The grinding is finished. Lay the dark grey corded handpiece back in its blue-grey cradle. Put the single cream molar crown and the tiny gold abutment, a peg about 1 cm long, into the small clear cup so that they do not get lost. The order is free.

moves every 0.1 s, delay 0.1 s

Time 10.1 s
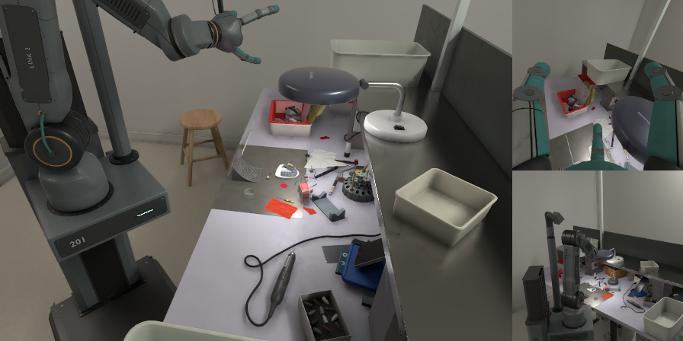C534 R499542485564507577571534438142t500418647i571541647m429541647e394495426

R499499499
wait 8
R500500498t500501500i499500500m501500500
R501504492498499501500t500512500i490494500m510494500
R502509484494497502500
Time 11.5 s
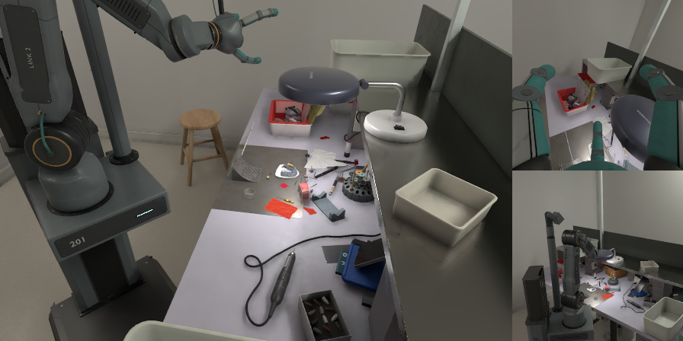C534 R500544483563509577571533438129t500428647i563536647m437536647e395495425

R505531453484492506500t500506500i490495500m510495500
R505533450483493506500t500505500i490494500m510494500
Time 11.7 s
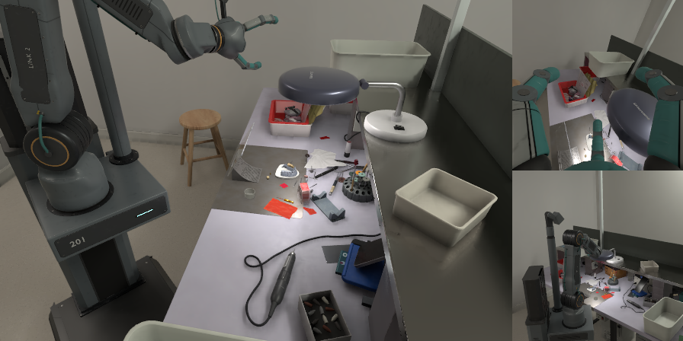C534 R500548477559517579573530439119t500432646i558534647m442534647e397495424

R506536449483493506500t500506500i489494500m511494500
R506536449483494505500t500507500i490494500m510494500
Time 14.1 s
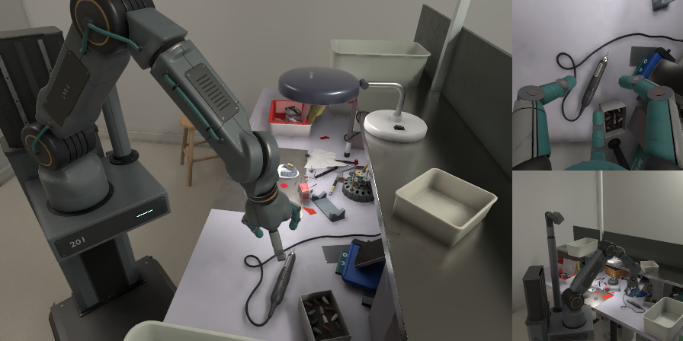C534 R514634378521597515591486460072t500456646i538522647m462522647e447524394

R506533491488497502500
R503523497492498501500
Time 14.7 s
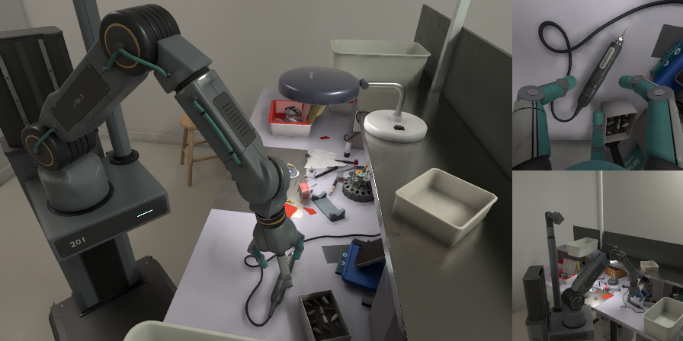C534 R516647374519598502592483466072t500456646i538522647m462522647e453529394

R499499500
hold
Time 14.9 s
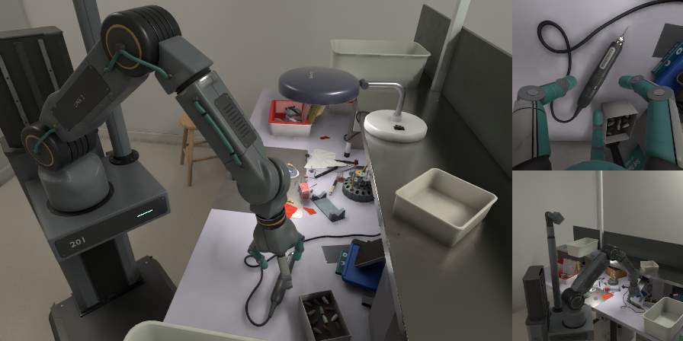C534 R516647374519598502592483466072t500456646i538522647m462522647e453530394

hold
hold
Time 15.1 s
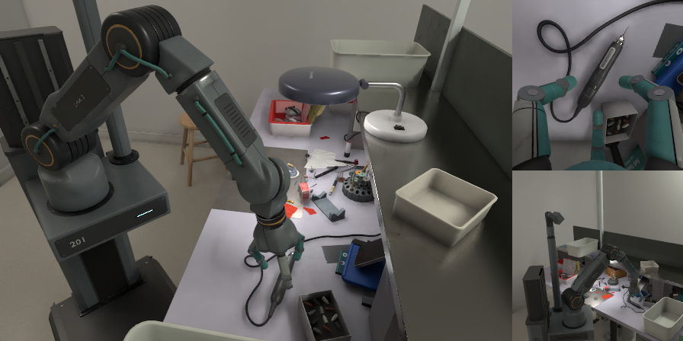C534 R516647374519598502592483466072t500456646i538522647m462522647e453529394

hold
R499498500
hold
R498498500
hold
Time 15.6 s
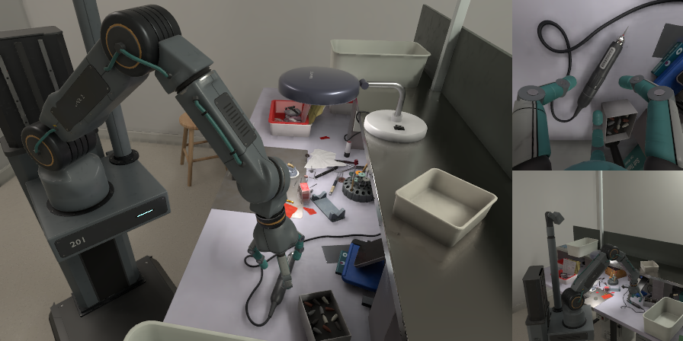C534 R516647374519598502592483466072t500456646i538522647m462522647e453529395

hold
hold
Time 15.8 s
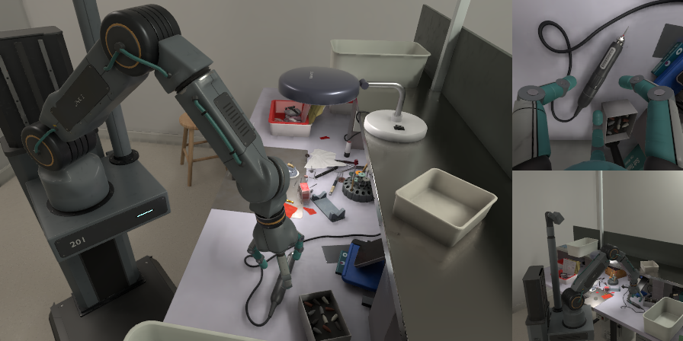C534 R516647374519598502592483466072t500456646i538522647m462522647e453529395

R500505499t500504495i496497494m504497494
R501511499t500504499i495497499m505497499
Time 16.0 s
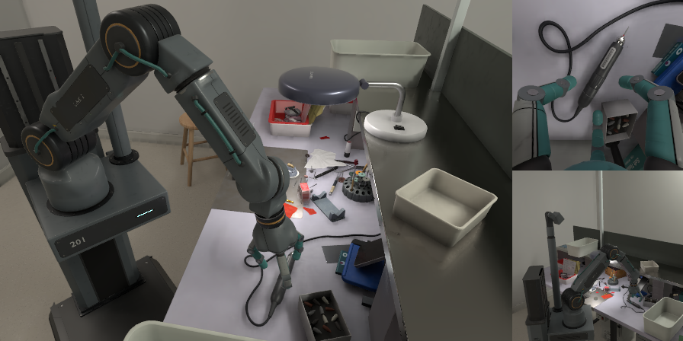C534 R516647374519598502592483466069t500457646i537521646m463521646e453529394

R502517499t500512497i485491496m515491496
R503518499t500502499i498499499m502499499
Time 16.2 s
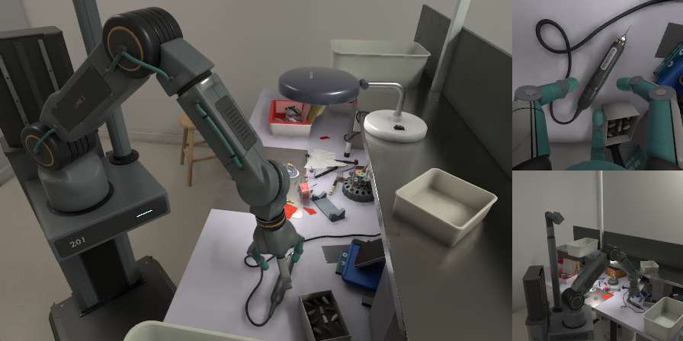C534 R516649374519598502592483466063t500460644i534520644m466519644e454530394

R502518499t500508497i490494496m510494496
R502515499t500496498i506504498m494504498
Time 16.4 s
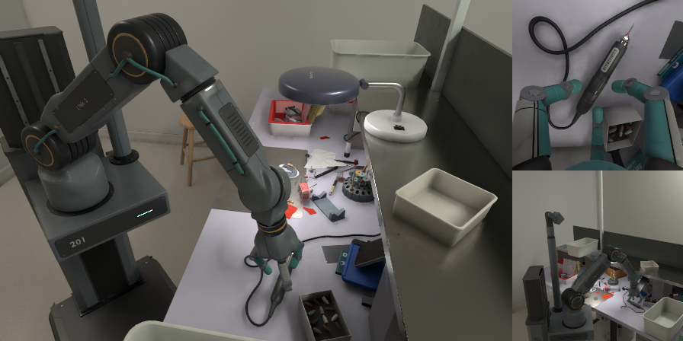C534 R517653374519598502592483466051t500465643i528516642m472516642e456534393

R501510500t500501499i499500499m501500499
Rt500495499i507504500m493504500
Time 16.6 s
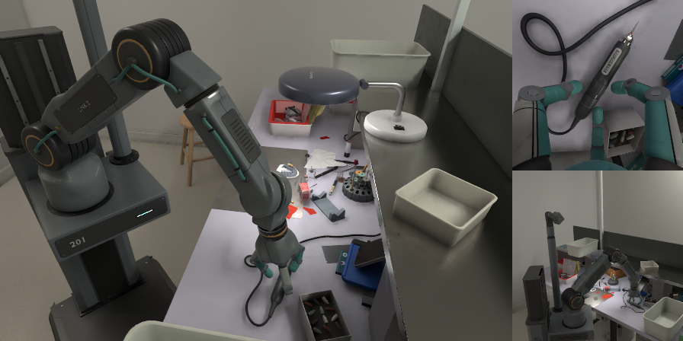C534 R517655374519598502592483466051t500465642i528516641m472516641e457535393

hold
hold
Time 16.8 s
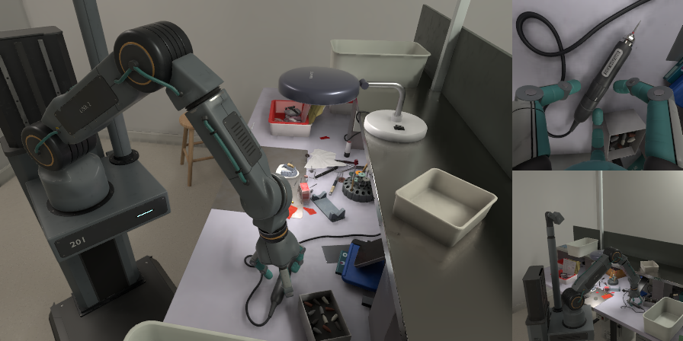C534 R518656374519598502592483466056t500463641i530518641m470518641e458535393

Rt500499506i494496503m506496503
Rt500505506i494496503m506496503
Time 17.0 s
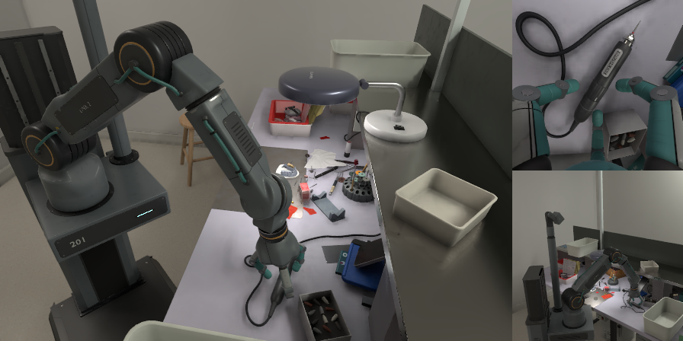C534 R518656374519598502592483466060t500461642i532519642m468519642e458536393

Rt500505506i493496503m507496503
Rt500506505i493496502m507496502
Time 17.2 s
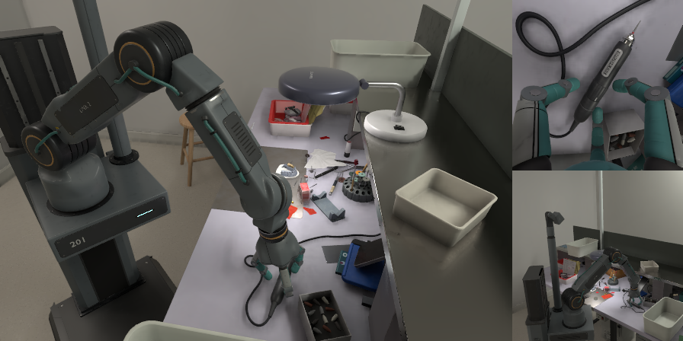C534 R518656374519598502592483466050t500465647i527516644m472516644e458535393

Rt500509503i493496502m507496502
Rt500512501i494497502m507496502
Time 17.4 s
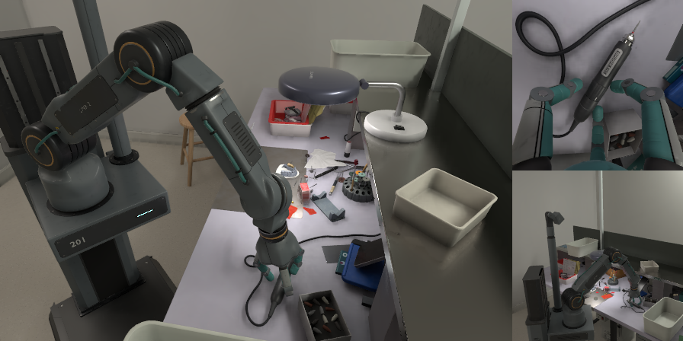C534 R518656374519598502592483466043t500468650i524514646m475515646e458535393

Rt500516498i494497501m506495501
Rt500517497i493495501m506494502
